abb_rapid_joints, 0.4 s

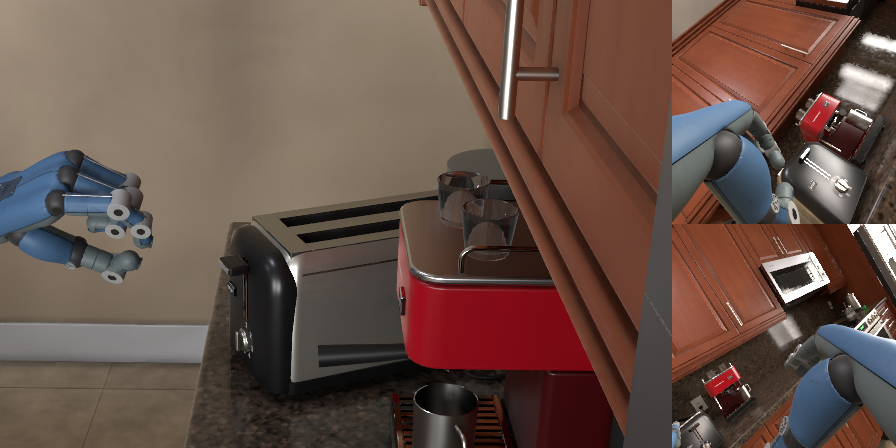R joints 133 52 -1 135 -61 63 37, 582 -238 202, 42 85 -32, 90 -33 29, 154, tips 26 -17 196, 37 167 199, 7 168 200, -22 168 194. L joints 115 -15 15 114 49 103 -31, 721 263 141, 61 67 -42, -60 4 -80, 12, tips 29 -48 176, 31 -102 178, 11 -70 119, -19 -64 107. Torso joints 337. Camera 1788 -504 702, -64 67 -37, 72 70 2
T_ROB_R: MoveAbsJ [132.7,51.7,-1.3,134.9,-60.9,63.2,37.5], vmax, fine, tool0;
T_ROB_R: g_MoveTo 153.6;
T_ROB_R: Set_thumb [26.3,-17.3,196.4];
T_ROB_R: Set_index [37.1,167.0,198.5];
T_ROB_R: Set_middle [7.0,167.8,199.6];
T_ROB_R: Set_ring [-22.1,168.4,193.7];
T_ROB_L: MoveAbsJ [115.3,-14.5,14.8,113.7,49.3,103.2,-31.1], vmax, fine, tool0;
T_ROB_L: g_MoveTo 12.3;
T_ROB_L: Set_thumb [29.1,-47.8,176.1];
T_ROB_L: Set_index [31.5,-101.8,178.3];
T_ROB_L: Set_middle [10.6,-70.3,119.3];
T_ROB_L: Set_ring [-18.6,-64.4,106.6];
Set_torso [337.2];

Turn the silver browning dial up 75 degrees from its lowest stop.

T_ROB_L: MoveAbsJ [111.5,-17.6,13.0,103.4,46.1,101.7,-54.5], vmax, fine, tool0;
T_ROB_L: g_MoveTo 12.1;
T_ROB_L: Set_thumb [29.1,-48.1,176.0];
T_ROB_L: Set_index [31.4,-101.4,178.3];
T_ROB_L: Set_middle [10.6,-70.4,119.4];
T_ROB_L: Set_ring [-18.7,-64.4,106.5];
